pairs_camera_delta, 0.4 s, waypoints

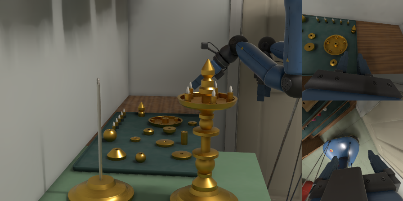R 495 -19 1834, 0 98 22, 49 -19 85, 94. L 174 -64 1642, -69 65 34, 26 -21 94, 29. Base. Camera 1230, 0 -98 -22

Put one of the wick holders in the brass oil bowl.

R: position x=+0 y=+0 z=+0 | L: position x=-152 y=+41 z=-5 rotation rx=-0.1 ry=-5.1 rz=-1.4 | base forward=+0 left=+0 turn_left=+0.0
